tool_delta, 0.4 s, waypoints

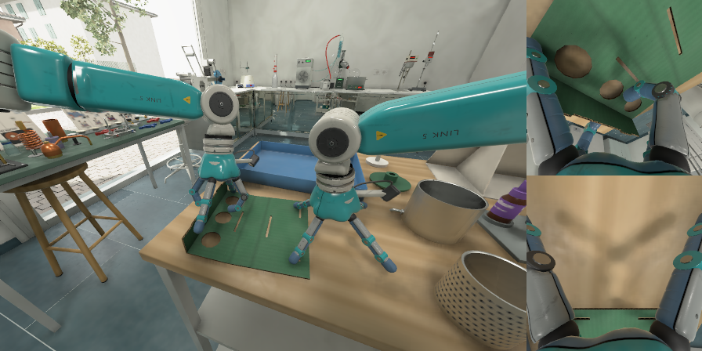R 143 289 249, 16 99 -3, -82 12 -56, 126, tips 0 -105 99, 104 0 100, 0 105 99, -105 0 99. L -95 259 294, -4 96 -29, 99 0 -14, 41, tips 0 25 111, 99 0 106, 0 -30 111, -93 0 111. Base. Head 13 30. Camera 288, 0 50 87, 100 0 0

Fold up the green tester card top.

R500502508503504500500t500500500i501500499m500501499r499500498 L499518513495508506482i489500509m500518492r498500498 B500500500
